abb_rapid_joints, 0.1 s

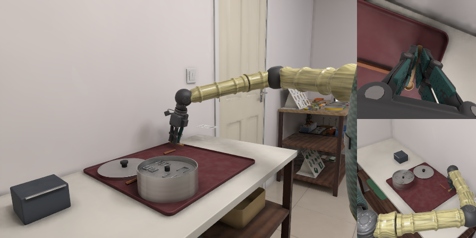R joints 98 54 74 93 79 69 56, 869 -386 49, 30 -8 -95, -25 -97 0, 9. Torso joints 586. Base. Camera 325 672 361, 43 -89 -17, -90 -43 -4
MoveAbsJ [98.0,54.4,73.8,92.6,79.0,69.3,55.9], vmax, fine, tool0;
g_MoveTo 9.2;
Set_torso [585.6];
Set_base [0.0,0.0,0.0];

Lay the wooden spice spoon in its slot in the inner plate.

MoveAbsJ [99.3,54.6,73.9,97.2,80.1,69.1,51.4], vmax, fine, tool0;
g_MoveTo 7.6;
Set_base [-0.1,0.0,0.0];
